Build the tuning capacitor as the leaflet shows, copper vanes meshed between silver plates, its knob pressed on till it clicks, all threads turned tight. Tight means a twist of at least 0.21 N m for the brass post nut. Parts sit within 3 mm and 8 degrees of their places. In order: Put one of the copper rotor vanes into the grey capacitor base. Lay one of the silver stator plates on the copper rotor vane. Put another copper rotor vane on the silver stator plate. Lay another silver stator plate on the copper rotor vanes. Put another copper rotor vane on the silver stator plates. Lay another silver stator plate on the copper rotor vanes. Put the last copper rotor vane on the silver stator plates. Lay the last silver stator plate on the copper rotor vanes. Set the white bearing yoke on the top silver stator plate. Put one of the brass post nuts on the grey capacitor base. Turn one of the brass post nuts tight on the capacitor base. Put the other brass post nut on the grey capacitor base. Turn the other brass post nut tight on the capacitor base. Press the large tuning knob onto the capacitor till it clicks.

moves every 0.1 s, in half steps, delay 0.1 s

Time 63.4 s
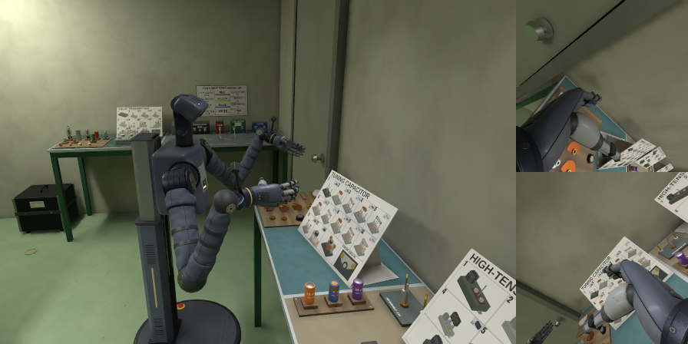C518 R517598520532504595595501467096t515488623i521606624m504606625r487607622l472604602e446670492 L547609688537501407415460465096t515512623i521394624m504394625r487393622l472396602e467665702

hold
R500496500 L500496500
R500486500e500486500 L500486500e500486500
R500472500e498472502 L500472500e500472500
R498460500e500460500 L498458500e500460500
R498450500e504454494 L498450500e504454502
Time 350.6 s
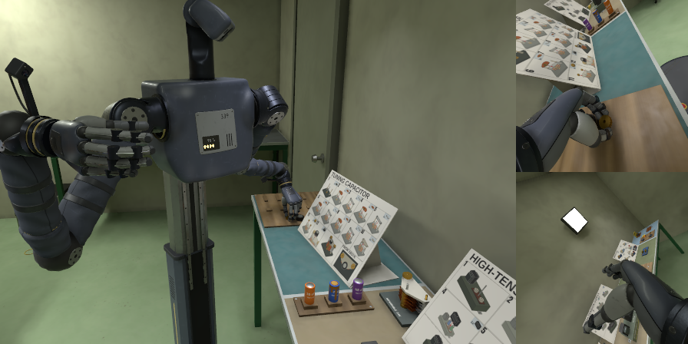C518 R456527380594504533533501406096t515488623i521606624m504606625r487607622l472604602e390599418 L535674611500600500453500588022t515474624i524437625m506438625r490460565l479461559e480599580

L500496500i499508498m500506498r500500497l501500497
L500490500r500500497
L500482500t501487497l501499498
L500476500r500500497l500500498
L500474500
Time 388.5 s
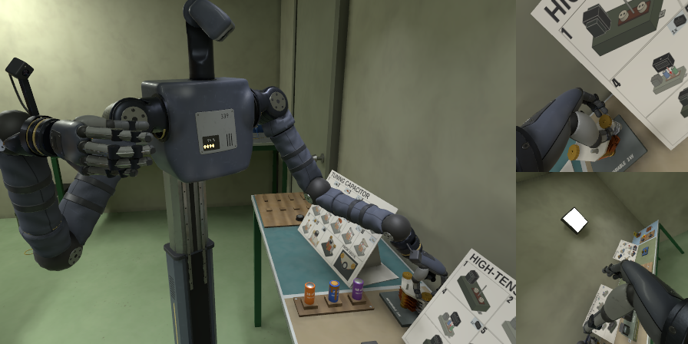C518 R456527380594504533533501406096t515488623i521606624m504606625r487607622l472604602e390599418 L618657453499600499400499497029t516476624i524433625m506432624r491460559l479460554e550608521

L498500498502392500500i500501501m500501501
L498498498502426500500t500494499i499501500m500500499r500499501l500500501
Lt501490498i499502499m500501499r500499498l501499498
L500500502502528500500t501484496i499507498m500507498r500500497
L502500504500580500500r500500497l501499497e497544588
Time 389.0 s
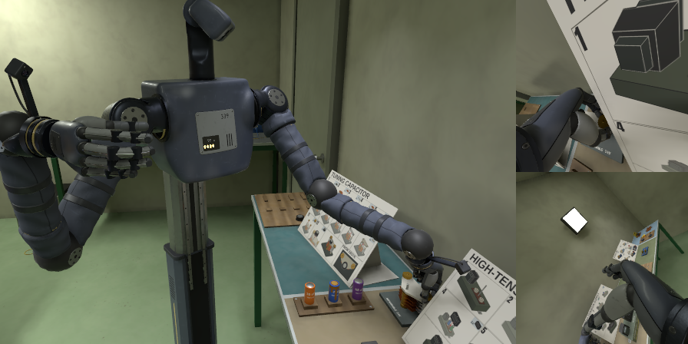C518 R456527380594504533533502406096t515488623i521606624m504606625r487607622l472604602e390599418 L618657452500600500428499430024t515473624i523434626m506433625r490460566l478461560e549600498

L502498504500606500500r500500497
L500500504500612500500t499486496r500500497l500500498
L502500504500612500500t498487496i500503499r500500497l500500498e527506616
L502500502498612500500t497488497m499504498l500500498
L502500502498610500500i499502499r500499497l500499498
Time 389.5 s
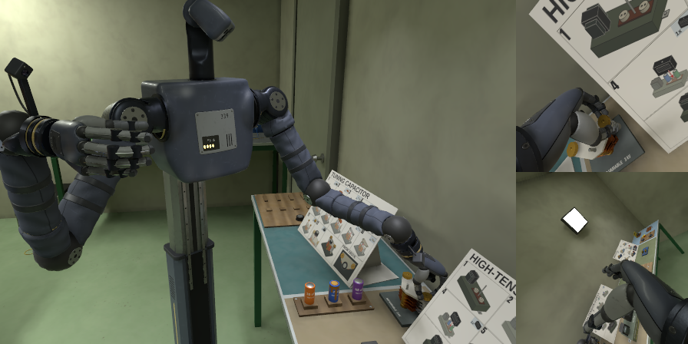C518 R456527380594504533533501406096t515488623i521606624m504606625r487607622l472604602e390599418 L617657452499600501401499511020t518471624i524437625m507435625r490460561l479460555e551607524

L502500502498608500500t497490498m500503499r500500498
L504498504498576500500t499496499i500501500m501502500r500500499
L506498504498534498500t500501500i501500500m501500500r500500502l500501501
L506500502498480500500t500502500i500499500m500499500
L504500500500430500500t499503500i500498500m500497500r500500501
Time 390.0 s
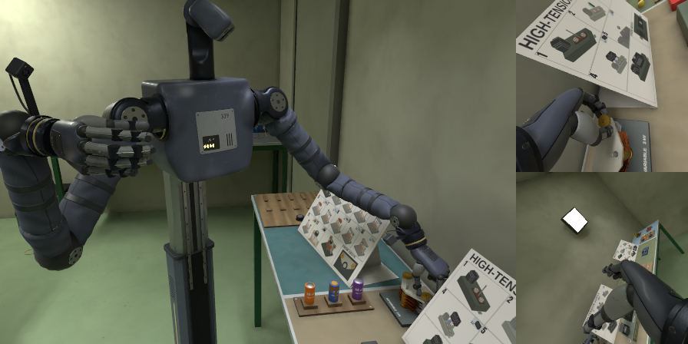C518 R456527380594504533533501406096t515488623i521606624m504606625r487607622l472604602e390599418 L617657452500600500435500576022t519472624i524436625m507435625r490459559l478459553e561600539

L500500500500400500500i500498500e448540438
L500498498500390498500
L500498498500388498500
L500500498502390500500t497499499r500500502l501500502
L500500498502390500500t497497499m500501500r500500506l501501505e489474382
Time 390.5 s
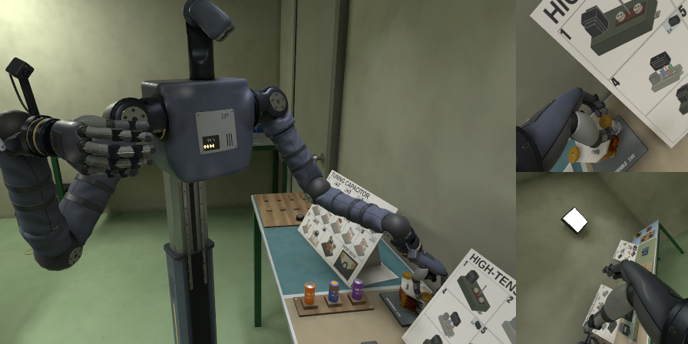C518 R456527380594504533533501406096t515488623i521606624m504606625r487607622l472604602e390599418 L618657453500600499400500500028t518476625i524433625m507432625r490459560l478460554e549608522

L500498498502390500500t499492498i499502499m500503499r500500504l501501504
L500498500502418500500t501487497i499505499m499506498r500499500l500499500
L500498498502460500500t502485497i499506499m499506498r500500497l501500497
Lr500500497l501500497
Lr500500497l500500498
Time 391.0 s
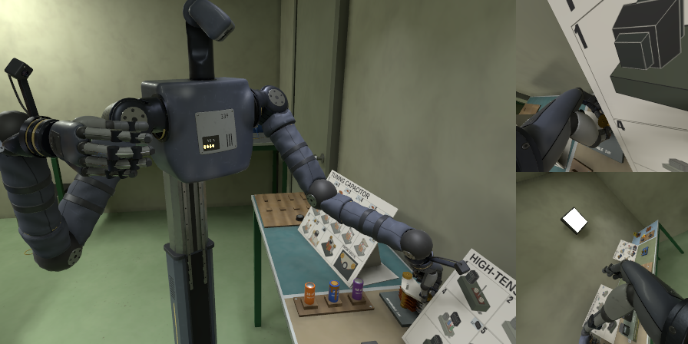C518 R456527380594504533533502406096t515488623i521606624m504606625r487607622l472604602e390599418 L618657452500600500428499431022t515472623i523436624m506435624r490459563l479460557e549600498

Lr500500497l500500498
Lt501487497l500499498
Lr500499497l500499498
L502500502500528500500l500499498
L504500502500574500500e497542584
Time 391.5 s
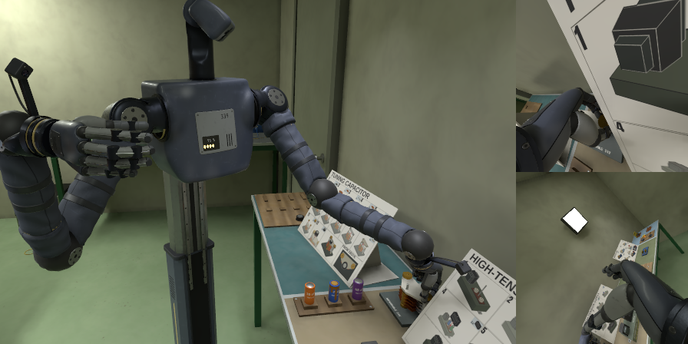C518 R456527380594504533533502406096t515488623i521606624m504606625r487607622l472604602e390599418 L618657452500600500430500429021t514472624i523436625m506435624r491459558l479460553e549599497

L502500504500604500500r499499498l500499499
L502500504500612500500l500499499e517528624
L502500502500612500500
L504500502500612500500t499488496r500499500
L504500502498612500500t498488496r500499500
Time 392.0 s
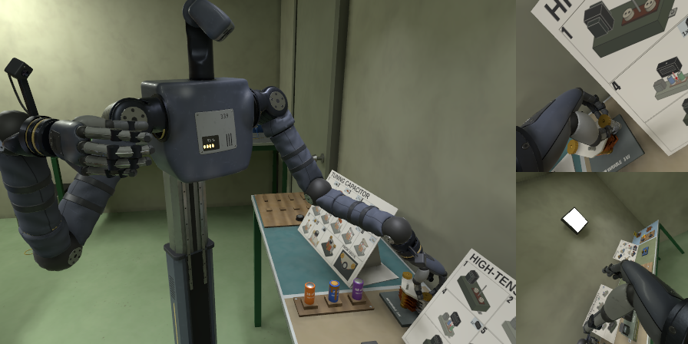C518 R456527380594504533533501406096t515488623i521606624m504606625r487607622l472604602e390599418 L617657452500600501400500497021t516471624i523436625m506436624r490458556l478458551e551607523

L502500502498610500500e562454580
L504500502498586500500t499494499i500502500m500501500
L506498502498544500500t500501500i500501500m500501500r500501500
L504498500498490500500t500502500i500499500m500499500
L502500498500438500500t500502500i500498500m500497500
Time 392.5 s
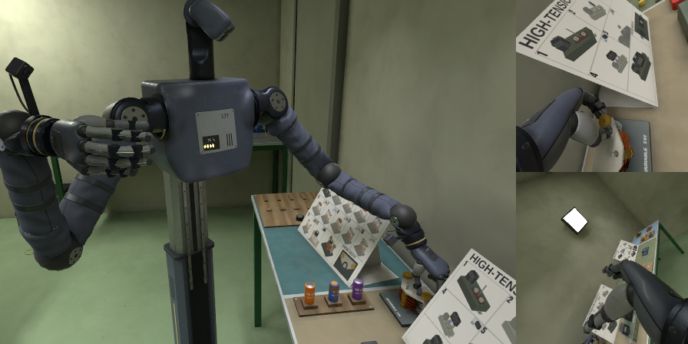C518 R456527381594504533533501406096t515488623i521606624m504606625r487607622l472604602e390599418 L618657453500600500435500576022t517472624i524435625m506436624r490457556l478458551e563599540

L498500498500406500500t500501500
L498500500500392500500m500499500
L500498498500390498500
L500500498502390498500
L500500498502390500500t499499500m501498501r500502510l501503509e485480382
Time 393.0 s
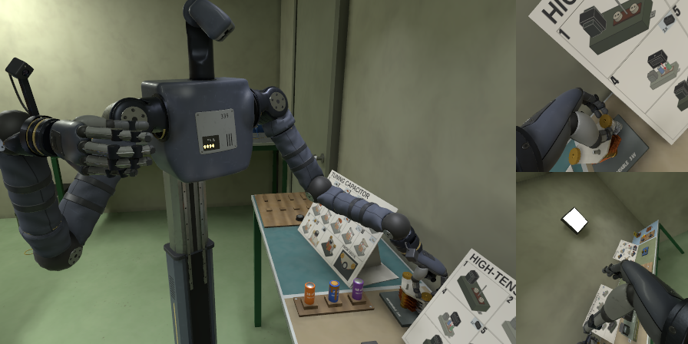C518 R456527380594504533533501406096t515488623i521606624m504606625r487607622l472604602e390599418 L618657453499600499400499505027t516475624i524434625m506433624r490458556l478458551e551607524

L500498498502388500500t499494499i500502499m501500500r500502509l501502508
L500498498502410500500t500490498i499504499m500503499r500500504l500501504
L498498498502452500500t501485496i499506498m500506498r500500497l500500498
L500498502502506500500t501487497i499505499r500500497l501500497
L502498504500562500500i499505499r500500497
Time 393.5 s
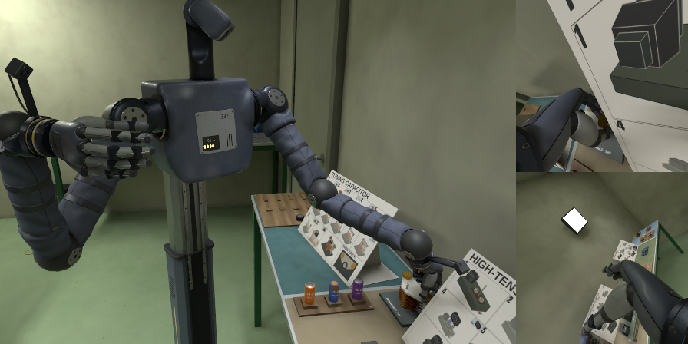C518 R456527380594504533533502406096t515488623i521606624m504606625r487607622l472604602e390599418 L617657452500600500429500430022t514472624i523436624m506434624r490460563l478461557e549600498

L504498504500598500500r500500497l501499498
L502500502500610500500l500499498e513530620
L502500502500612500500r500499497l500500498
L502500500500612500500l500500498
L502500500498612500500l500499498
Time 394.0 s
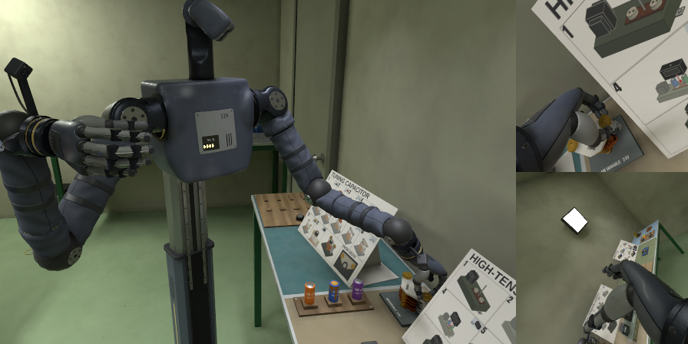C518 R456527380594504533533501406096t515488623i521606624m504606625r487607622l472604602e390599418 L617657452500600501400500503021t516472624i523436625m506436624r490460558l479460553e551607522

L502500502498610500500r500499499
L502500502498592500500t499492498i500503499m500501499
L504498500498552500500t500499500i500501500m500501500r500500501l500501501
L504500500498502500500t500502500i500499500m500499500r500501501
L502500500500448500500t499502500i500498500m500498500
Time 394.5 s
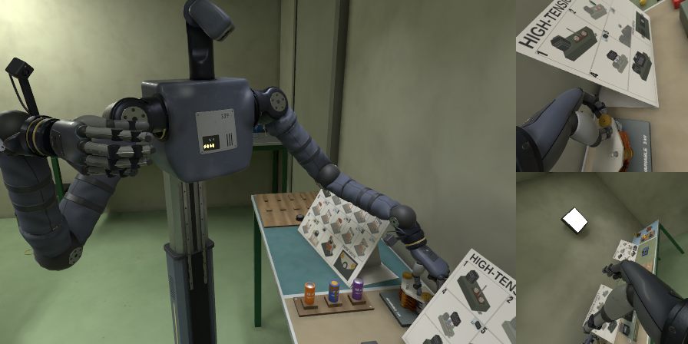C518 R456527381594504533533501406096t515488623i521606624m504606625r487607622l472604602e390599418 L617657453500600501433500574022t517472624i523436625m506435624r490458557l479459552e562600539

L500500500500410500500
L500498498500394500500m500499500e450536426
L500498498500390500500
L500500498500388498500
L500500498500388498500t499500500i500502500m500502501r500500508l501501507
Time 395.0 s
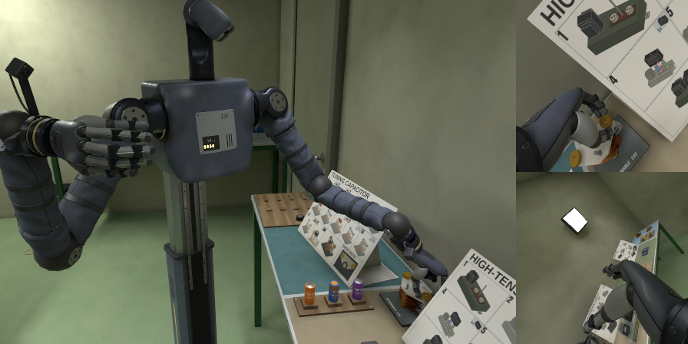C518 R456527380594504533533501406096t515488623i521606624m504606625r487607622l472604602e390599418 L618657453499600500400499509027t516475624i524434625m506433624r491459558l478460553e551607525

L500498498502390500500
L498498498502404500500t500497500i500499501m500498501
L498498496502442500500t501491499i499500500m500499500r499500500l500499500
L500500498502494500500t501487497i499503499m500502499r499500497l500500497
L502500502500552500500t501485496i500506498m500506498l501500497e500526556
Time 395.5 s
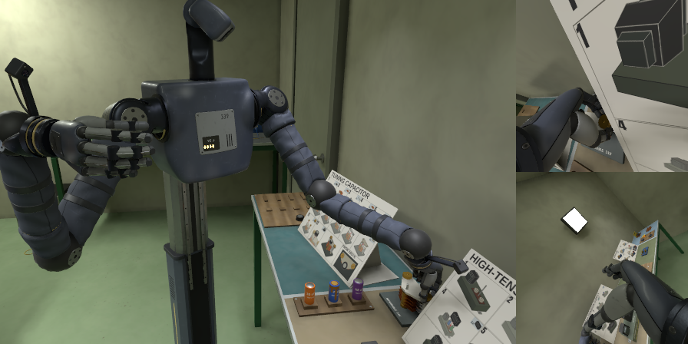C518 R456527380594504533533502406096t515488623i521606624m504606625r487607622l472604602e390599418 L618657452500600500429500430025t515474624i523434625m506433625r490459565l479461559e549600498

L502500504500592500500r500500497l501499497
L502500506500608500500r500500497
L502500504500612500500l500500498
L502500504500614500500t498487497r500499497l500500498e535500614
L502500504500614500500l500500498
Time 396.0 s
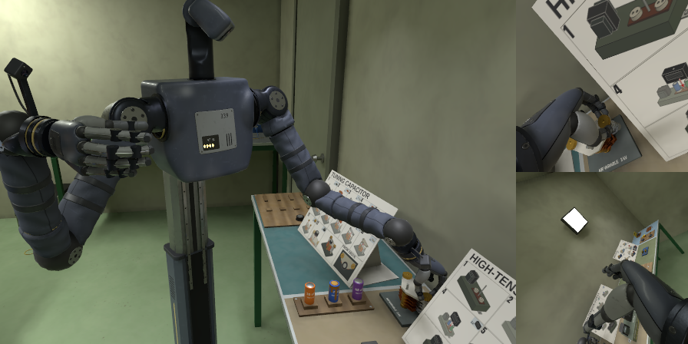C518 R456527380594504533533501406096t515488623i521606624m504606625r487607622l472604602e390599418 L617657452499600500400499498020t518471624i524437624m506435624r490460560l479460555e549607520

L502500504500610500500r500499497l500499498
L504500504498598500500t498491497i499502499m500503499r500500499
L506498502498560500500t499498499i500501500m500501500r500500501l500500501
L506500502498512500500t500501500i500499500m500499500
L504500502498458500500t499502500i500498500m500498500r500500501
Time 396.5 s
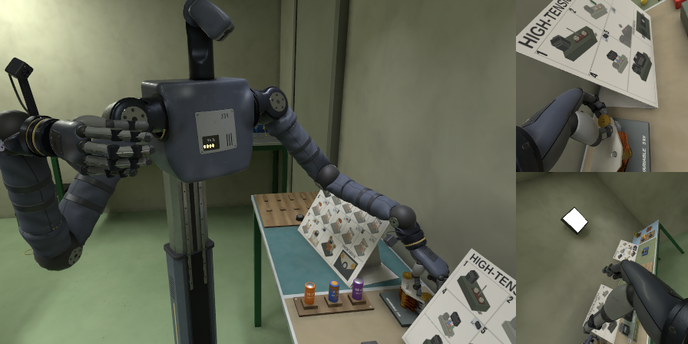C518 R456527381594504533533501406096t515488623i521606624m504606625r487607622l472604602e390599418 L617657452500600501434499575021t519472624i524436624m507435624r490459558l478460553e561600539

L502500502500416500500t499502500m500497500
L500500500500396498500m500499500e448536428
L500498498500390498500
L500498496500390498500
L500500496502390500500t497500500i500501501m500503501r500501507l501501506
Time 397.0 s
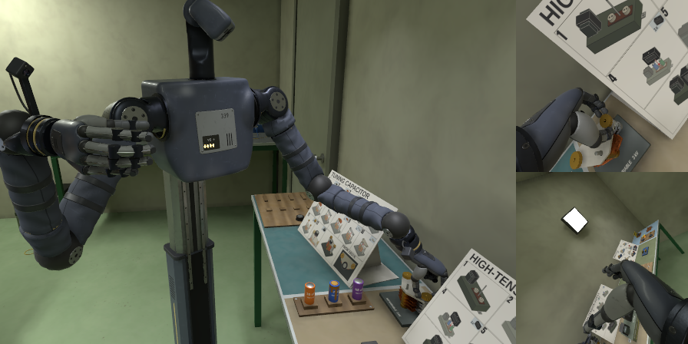C518 R456527381594504533533501406096t515488623i521606624m504606625r487607622l472604602e390599418 L618657453500600499401500513027t518476624i524434624m507433624r490459559l478460554e551607526

L500500498502388500500t498496500i500499501m500500501
L500498498502396500500t499491498i499501500m500502499r500500503l501500503
L498498498502434500500t501486497i499503499m500503498r500500497l500500497
L500498500502482500500t502486496i499504498m499504498r500500497l501500497
L502500504500540500500t501487497i500505499m499506499r500500497l501500497e500526548
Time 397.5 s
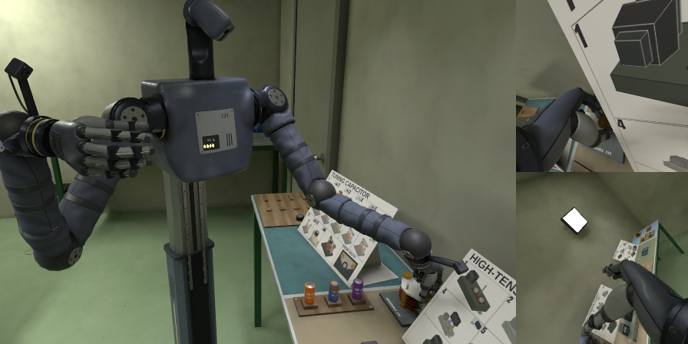C518 R456527380594504533533502406096t515488623i521606624m504606625r487607622l472604602e390599418 L618657452500600499426499433024t515473624i523434625m506435624r490460565l479461559e548600498

L502500504500588500500m500506498r500500497l501499498
L502498504500608500500l500500498
L502500502500612500500i499503499r500500497l500500498
L502500500500614500500m500504499l500500498e533502616
L502500500500614500500t498487496r500499498l500499498
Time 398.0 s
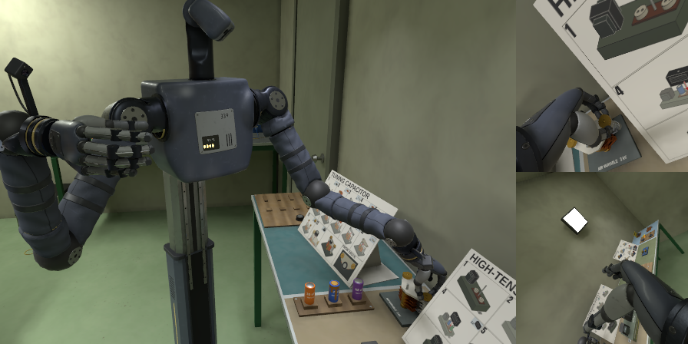C518 R456527380594504533533501406096t515488623i521606624m504606625r487607622l472604602e390599418 L617657452499600500400499494021t517472624i524437625m506436624r490460559l479460554e549608519

L502500502498610500500
L502500502498604500500t498489498i500502500m500503499
L504500502498568500500t499496500i500501500m500501500
L504500500498528500500t500501500i500500499m500499500r500501501l500501501
Lt500502500i500499500m500498500
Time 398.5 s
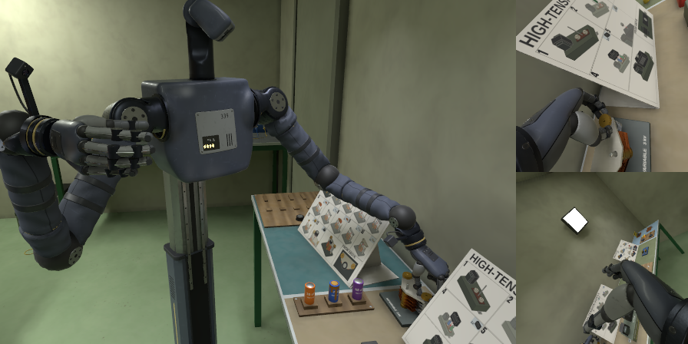C518 R456527381594504533533501406096t515488623i521606624m504606625r487607622l472604602e390599418 L618657453500600501433499574021t517472624i524435625m506436625r490459557l479460552e561600539

Lt500502500i500498500m500497500
Lt500501500
Li499500500
L500500500500496500500
L500500500500462500500t499500499
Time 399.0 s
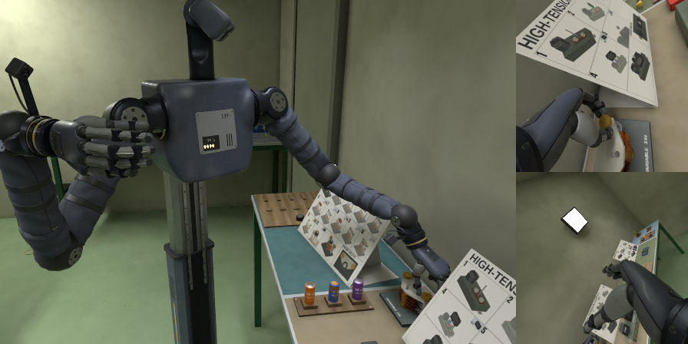C518 R456527380594504533533501406096t515488623i521606624m504606625r487607622l472604602e390599418 L618657452500600500435500576027t517475625i523433625m506433625r491460558l478460553e562600539

L498500500500422500500
L498500498500398500500
L500498498500390500500i501500500
L500498498500388498500e461510396
L500500500502388498500t499499501i501500501m500501501r500500506l501500506
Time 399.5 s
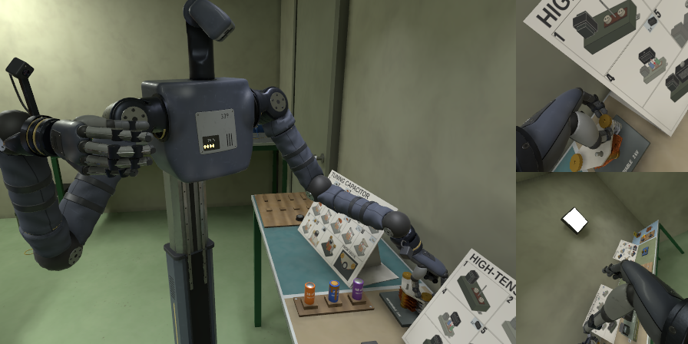C518 R456527381594504533533501406096t515488623i521606624m504606625r487607622l472604602e390599418 L618657453499600500404499528027t516475624i523434625m506433625r491460558l478460553e551608526

L502500500502388500500t499497501i500502501m500503501r499500508l501500507
L500498498502392500500t499500500i500499500m500499500l500500505
L496498498502426500500t501495499i500501499m500503498r500499501l500500501
Lt501489498i499503499m499508497r500499498l500500497
L494500502502528500500t502486497i499505499m499512496r500500497
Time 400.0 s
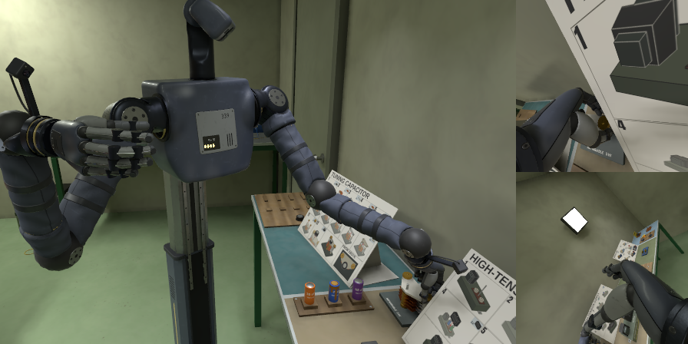C518 R457527380594504533533502406096t515488623i521606624m504606625r487607622l472604602e390599418 L618657452500600499426499432029t515475624i524434625m507427627r490460566l479461559e548600498

L496500504502578500500r500500497e503540588
L498500504500604500500t501487496i500504499m499513496r500500497l501499498
L498500506500610502500t498488496m499509497r500500497l501499498
L500500506500612500500t495489497i500505499m500506499r500500497l501499498e531506618
L500500504500612500500t494489497r500499497l500500498
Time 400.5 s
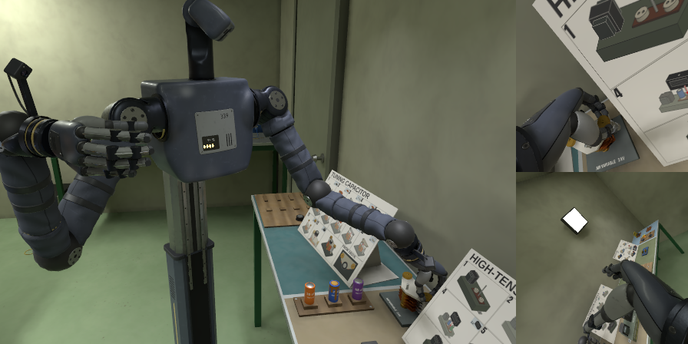C518 R456527380594504533533502406096t515488623i521606624m504606625r487607622l472604602e390599418 L618657452499600500400499491019t520470624i523438624m506435624r490460561l479460555e549607518

L502500504500610500500i499504499l500500498
L502500506500608500500t494490497i499503499m500505498r500500498
L504500506498576500500t498495499i500501500m500502499r500501500
L506500506498534500500t501500500i501500500m500499500r500500501l500500501
Lt500502500i500499500m500498500
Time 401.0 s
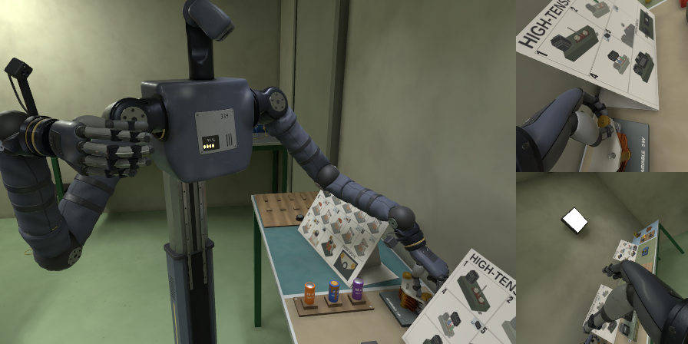C518 R456527380594504533533501406096t515488623i521606624m504606625r487607622l472604602e390599418 L617657452500600500432500574020t519471624i523438625m507435625r490460558l479460553e561600539

Lt498503500i500497500m500497500r500500501
L502500502500502500500
hold
L502500500500500500500
L500500500500478500500
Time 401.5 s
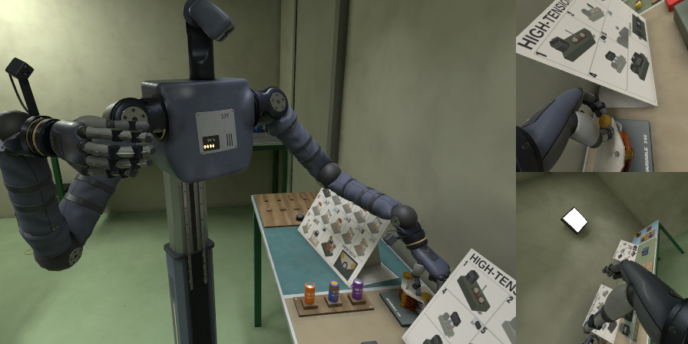C518 R456527380594504533533501406096t515488623i521606624m504606625r487607622l472604602e390599418 L618657452500600500436500577026t519475624i524435625m507432625r490460559l478460554e562599540

L500500500500446500500
L498500500500428500500
L498498498500422500500t496501500m500501500r500500505l500501505
L500498498500422500500i500503500m500504500r500500507l500501506
L502500500500424498500e474512434
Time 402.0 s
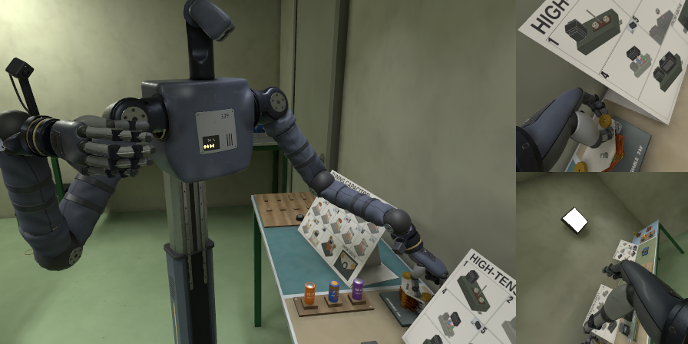C518 R456527380594504533533501406096t515488623i521606624m504606625r487607622l472604602e390599418 L618657453499600500408499539027t518475624i524435625m507432625r490460561l478460555e554606532

L500500500502446498500i500503500m500504500
L500500500502476500500i500499500m500504500
L500500502502506500500m500505500
L500500500500526500500t501492499i499503500m499503499r500500499
L498502500500536500500t502481496i498509498m499507497r500500497l501500498
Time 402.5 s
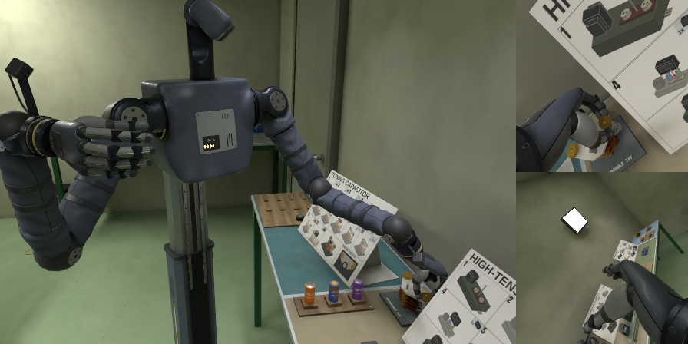C518 R456527380594504533533502406096t515488623i521606624m504606625r487607622l472604602e390599418 L618657452500600500400500502025t515476624i524436625m507437625r490460566l478461560e551607523

L498504500500538500500t503472491i498513496m499511494
L500504500500538500500t502473491i498513495m500511494r500500497l501500497
L500502500500538500500t501473491i498515495m500513495r500500497
L502502500500540500500t499474491l501500498
L500502498500540500500r500500497l500500498
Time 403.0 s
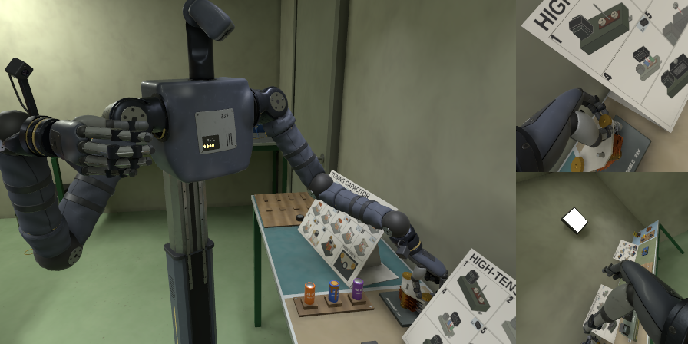C518 R456527380594504533533501406096t515488623i521606624m504606625r487607622l472604602e390599418 L618657453500600500406500534019t518472624i523438625m506439624r490460563l479461557e554606532

L500502500498538500500t496473491l500500498
L500502500498538502500r500500497l500500498
L500502500500528500500
Lt495474490r499499498l500499498
hold
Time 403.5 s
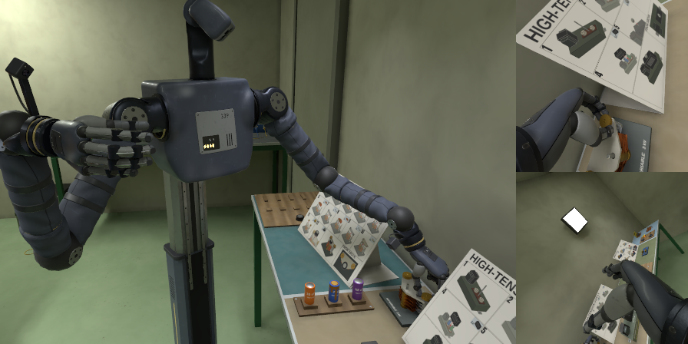C518 R456527380594504533533501406096t515488623i521606624m504606625r487607622l472604602e390599418 L618657453500600500425500566019t519472624i524438625m506440625r491460558l479461553e560601538

hold
Lt496482495i499510497m500507497
L500500500500498502500t499496499i500502499m500502499
L500498500t501501500i500499500m500499500
L500498498500494500500t501502500i499498500m500498500
